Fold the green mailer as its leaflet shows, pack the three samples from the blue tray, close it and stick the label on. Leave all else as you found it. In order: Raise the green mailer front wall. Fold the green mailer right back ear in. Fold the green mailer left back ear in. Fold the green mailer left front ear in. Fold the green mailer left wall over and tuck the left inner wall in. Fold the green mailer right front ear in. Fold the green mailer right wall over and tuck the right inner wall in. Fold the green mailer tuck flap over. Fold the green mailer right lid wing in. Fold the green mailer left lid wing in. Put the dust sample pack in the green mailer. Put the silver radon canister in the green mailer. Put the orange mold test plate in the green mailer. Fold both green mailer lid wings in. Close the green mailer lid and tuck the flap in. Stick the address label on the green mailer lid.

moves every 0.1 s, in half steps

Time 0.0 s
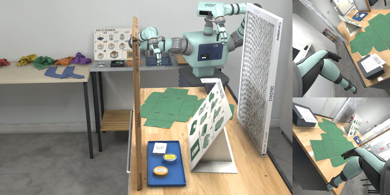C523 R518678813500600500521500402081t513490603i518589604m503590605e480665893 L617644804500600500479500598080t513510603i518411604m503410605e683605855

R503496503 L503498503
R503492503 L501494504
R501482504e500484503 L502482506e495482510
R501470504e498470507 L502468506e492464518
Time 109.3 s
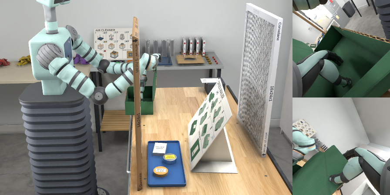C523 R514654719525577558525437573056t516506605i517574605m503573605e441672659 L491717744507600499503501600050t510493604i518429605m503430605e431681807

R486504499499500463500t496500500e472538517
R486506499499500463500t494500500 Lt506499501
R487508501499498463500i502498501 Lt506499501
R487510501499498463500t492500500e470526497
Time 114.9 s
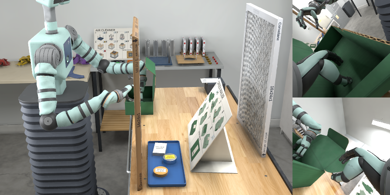C523 R485685688560564548549423542044t512512604i518567605m503568605e383694637 L491717744507600500503500600049t513491605i518429605m503430605e431681806

R511506498527508524500
R511508498527508524500
R511508498525506526500 Lt503500500i500498500
R516510499524506524500
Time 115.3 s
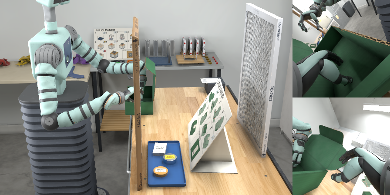C523 R487687688550564558565428524044t512512604i518567605m503568605e384695639 L491717744507600499503500600049t514491605i517429606m503430605e431681806

R527518497524508524500 Lt502500500
R541524495525508526500e528508523
R554530495525508526500 Lt501501500
R565532495523506523500
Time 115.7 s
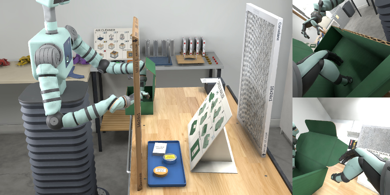C523 R495692687542560568579439506044t512512604i518567605m503568605e390697643 L491717744507600499503500600049t514491605i518429605m503430605e431681806

R578524497517504517500
R576512513511504512500 Lt500501500
R551498548
R518488559e520508541
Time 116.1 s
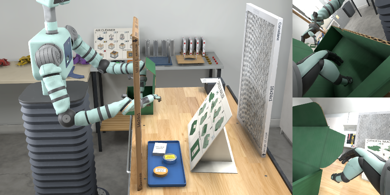C523 R509695692538557573584446499044t512512604i518567605m503568605e403695648 L491717744507600499503501600049t514492604i518430605m503430605e431681806

R480484529500502503500 Lt499501500
R453486502497500508500
R445488498492498515500
R450486510489494515500 Lt498502500
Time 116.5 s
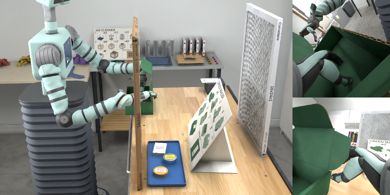C523 R501693695534562571588452500044t512512604i517568605m503568605e398697649 L491717744507600499503501600049t514491604i518430605m503430605e431681806

R460476525484488509500
R472472538482484500500
R488472553484484491500i502498501
R502476557485484486500i502497501e529498517 Lt497501501i500496501
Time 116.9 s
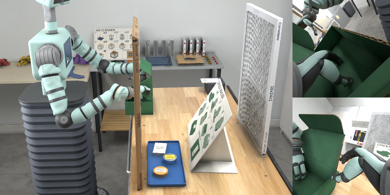C523 R494688701527570566587453514044t512511604i516568605m503568605e399696647 L491717744507600499503501600050t514492604i518431605m503430605e431681807

R513488550489486488500
R504492529493490493500i502499500
R466484492i502501500 Lt497501500
R433472464i502502500 Li501496500
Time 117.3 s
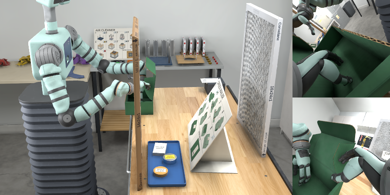C523 R492685706527572563583449522043t512511604i518565606m503568605e400696647 L491717744507600499503501600048t514491605i517430606m503430605e431681806

R424464450i501502500
R436468458i500502500 Lt496503499
R469482480i499501500 Li501496499
hold
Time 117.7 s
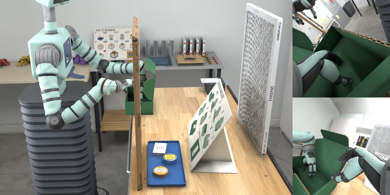C523 R479679698527572563583449522044t512511604i519567606m503568605e390695638 L490717744507600499502501600050t512492604i517430605m503430605e431681807

R504498502
hold
hold
Li501497501
hold
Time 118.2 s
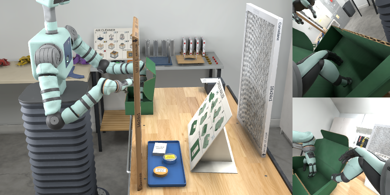C523 R479679698527572564583449522044t512511604i518568606m503568605e390694638 L491717744507600499502501600050t512492604i518429605m503430605e431681806

R504500499 Lt498502501
hold
R503498500
Re500504508
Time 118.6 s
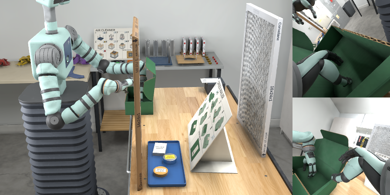C523 R479679697527572564583449522044t512511604i518568606m503568605e390694638 L491717744507600499502500600050t512492605i518430605m503430605e431681806

hold
hold
R507506523487504506500t500498500i499501500m500501500 L501480504496486501500t499501500e488508505
R510512542475510514500t500494500i499506500m500505500 L500444506489474499500
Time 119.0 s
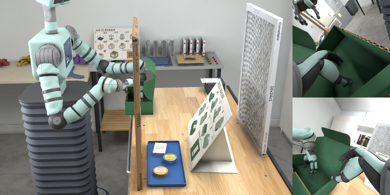C523 R480681700526577558585454524046t512510604i518568606m503568605e392695640 L491714744507600497495503600052t511493605i518427606m503430605e430682807

R510510547472514517500 L498420507486470499500t501500500i500501500
R506508548472514517500 L495414512486468499500m500503500
R504508550472512517500 L489422523484468501500t502498500i499504500
R506510548472512517500 L485434540484468501500i499504500
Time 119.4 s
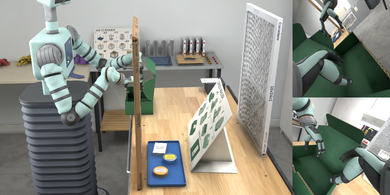C523 R482684711519590538593470523055t512506604i517573606m503573605e404696650 L490697748509599488471514595049t512492605i518429606m503432605e427682814

R509512546472512517500 L482448558486468499500t501497500i500504500e462510545
R509512546471512518500 L479458570486470499500i500502500m500501500e451514547
R510516547471512518500e559482557 L476460575484470501500t501485498i500509499m500505499e448510549
R515520550472512517500e561472542 L479462572484470501500t500499500i500502500m500501500
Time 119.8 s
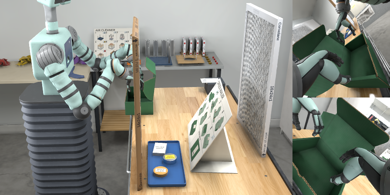C523 R485688720509598516598488518055t512506604i517573606m503573605e417693663 L486687763513597480450524583036t513484604i518436605m503435605e417684825

R525532561475510514500e570460531 L490480552480474502500i500498500m500499500
R533548567479508513500e575450521 L500496530474478504500i500496500
R532568551485506510500e563452505 L505502520471480504500t500502500m500498500
R525580531490504506500e543464494 L507502517473480503500
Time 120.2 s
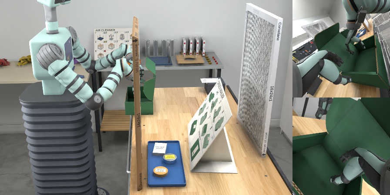C523 R491701733501600500599499513055t512506604i517573606m503573605e431683668 L486686770516592463436538567043t513489605i518433605m503433605e407688827

R515586514e518484490 L506504519473480503500
R507584502e498502489 L503504519471480504500
R500558497503500500500e492506491 L503502519471480504500
R497534497 L503504519473480503500
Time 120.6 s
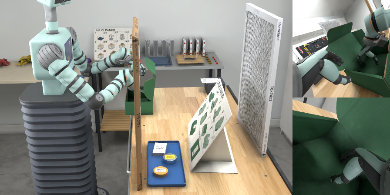C523 R493716734500600499599500512055t512506604i517573606m503573605e433682667 L488687774520582447426548547043t513489605i518433605m503432605e400693823

R497522497 L505504520473480503500
R499520499 L507506520473478503500
R497520497 L510508518471478504500
R497520497t501500500m501501500 L519514515471480504500
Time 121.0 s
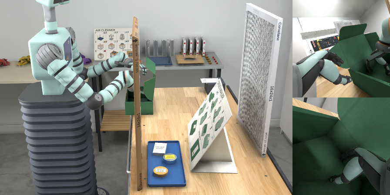C523 R493717734501600500599499512055t512506604i517574606m503573605e433682667 L490688778528570434419554523043t513489605i518433605m503432605e393697818

Ri501499500 L543526512473480503500
L566538508473480503500e527510449
R500520497t501499501m501501501 L584534501479484503500e551500455
Ri501499500m500501501 L586520488489490502500e565488480
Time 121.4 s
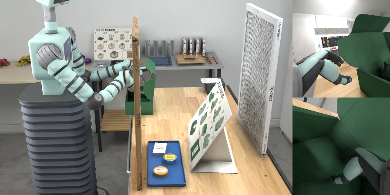C523 R493717734501600500599500512055t513505604i518573605m504572605e433682667 L505695779535558426416554503043t513489605i518433605m503432605e398698809

Rt501500501i501499500 L560502460e547488490
L526488439500498500500e520494495
L487484461500498503500e489500518
Rm500503501 L458488495501500507500
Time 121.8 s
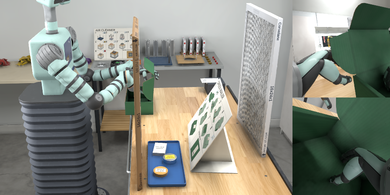C523 R493717734500600500599500512055t513504605i518572605m504572605e433682667 L507694771535558426415553501044t513489605i518432605m503432605e403697809

L446490505506502513500
Rt501501500m500504501 L446488497512506516500
Rt501502500i501500500 L454480482515510511500
L465474467517514501500
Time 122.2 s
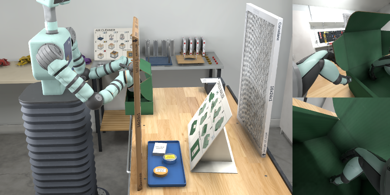C523 R493717734500600500599500512055t512505604i518573605m504572605e433682667 L496691770526567431411545509045t513489605i516430605m503432605e397697815

Rm500504502 L482472452516518491500
Rm500505502 L497474446515518487500i502503500e523496487
L509484450511514488500
Rt502502501m500505502 L509490462508510491500i502501501
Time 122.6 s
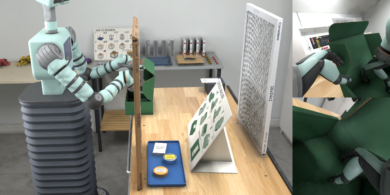C523 R493717734501600500599499512055t512505604i519573605m503572605e433682667 L495687760525571435417550523043t513489605i517434605m503432605e401696814

Ri499500500 L477486499i502500501
L441476533501502499500
Rm500505502 L428468551i501499500
L432464550i500498500e443492548
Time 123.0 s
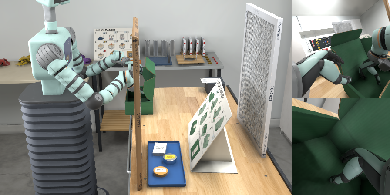C523 R493717734500600500599500512055t512506605i518573605m503573605e433682667 L482682767525572435418551525043t513489605i519434606m503432605e393696820

Rm500506501 L459476529
L488490508i499499500
Rm500505501
Rt502500500
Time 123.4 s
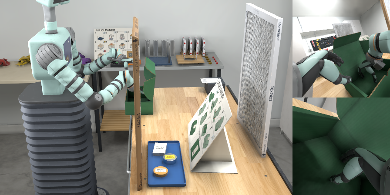C523 R493717734500600500599500513054t512506605i518573605m503573605e433682667 L479680770525572435418551525043t513489605i518432606m503432605e388695824

hold
R499518499 L501502504503504500500t500503500i500497500m500497500
R499504499 L489508518510514502500t500509500i500491500m500491500
R503492497500502500500 L478514533517524504500t500514500i500486500m500486500
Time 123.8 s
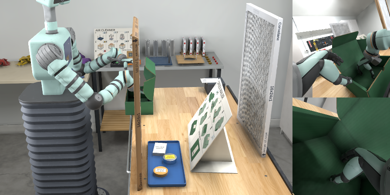C523 R493717734500600499599500512055t514507605i518573605m504575606e433682667 L477681772520575437419549533055t513494605i518426606m503426605e388693827

R512490495500508494500t501499500 L472514538521530503500t500513500i500488500m500488500
R517494495502514487500t499499500m499500500 L467510535521530503500i500493499
R519496494502518485500m500497499 L463506533521530503500e503462548
R520496493502518487500m500496499 L459502532523530501500e502462544
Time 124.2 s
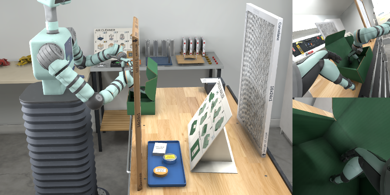C523 R498716733508600500600492501056t513506605i518573605m503575606e432683668 L469684781505585448429540558075t513505605i518417605m503417605e388684840

R530496492 L460498530523530498500e503460543
R541498495500502497500 L461496529523530498500e503458540
R546498497 L463492528524530500500e505456539
R543498497 L463488528523530498500
